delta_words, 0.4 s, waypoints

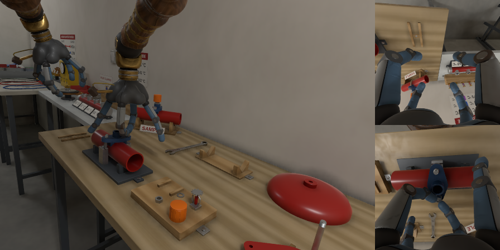R -177 262 715, 0 100 0, 7 0 100, 11, tips 0 -14 161, 123 0 175, 0 16 163, -116 0 177. L -481 152 925, 18 91 38, -98 19 0, 110, tips 0 65 179, 64 0 179, 0 -65 179, -65 0 178. Base. Camera 1238, 3 29 96, 100 -9 0

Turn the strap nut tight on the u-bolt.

R down 1 away 1 ccw 33 open 5t500497500i501500500m500502500r499500499 L right 0 open 1t500500500i500500500m500500500r500500500 B500500500
